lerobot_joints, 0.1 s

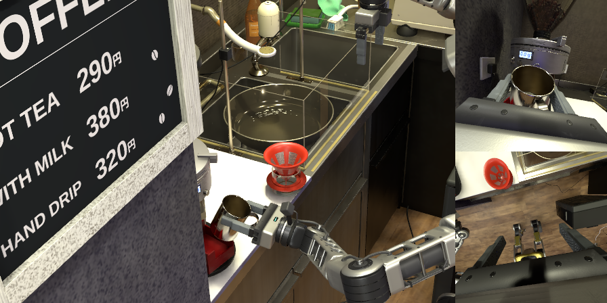R joints 147 11 -124 47 -37 115 -148, 444 -140 421, 0 0 -100, 0 -100 0, 110. L joints 93 63 -116 109 -33 -62 -62, 598 322 174, 98 12 18, 13 -99 -7, 71. Torso joints 313. Camera -175 1511 1325, 45 -69 -57, -86 -51 -7
{"right_j1.pos": 146.7, "right_j2.pos": 10.9, "right_j3.pos": -123.9, "right_j4.pos": 47.3, "right_j5.pos": -36.9, "right_j6.pos": 115.2, "right_j7.pos": -148.5, "right_grip.pos": 100, "left_j1.pos": 93.0, "left_j2.pos": 63.1, "left_j3.pos": -116.1, "left_j4.pos": 109.4, "left_j5.pos": -32.5, "left_j6.pos": -62.3, "left_j7.pos": -62.0, "left_grip.pos": 65, "t1.pos": 312.7}

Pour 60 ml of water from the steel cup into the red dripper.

{"right_j1.pos": 146.9, "right_j2.pos": 11.3, "right_j3.pos": -123.9, "right_j4.pos": 48.5, "right_j5.pos": -36.9, "right_j6.pos": 114.6, "right_j7.pos": -148.1, "right_grip.pos": 100, "left_j1.pos": 98.5, "left_j2.pos": 63.0, "left_j3.pos": -119.4, "left_j4.pos": 112.8, "left_j5.pos": -28.0, "left_j6.pos": -58.2, "left_j7.pos": -70.7, "left_grip.pos": 55, "t1.pos": 315.3}
